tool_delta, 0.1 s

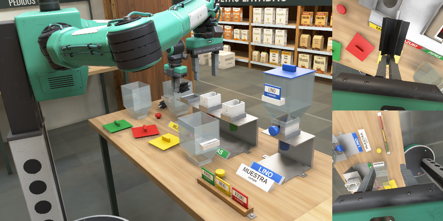R 106 271 998, 0 100 0, -88 0 -48, 60. L 10 468 1483, -5 100 4, 71 6 -70, 8. Base. Camera 710, -3 36 93, 100 8 0

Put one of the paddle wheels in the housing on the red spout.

R501500500 L523549486496501512492 B500500500
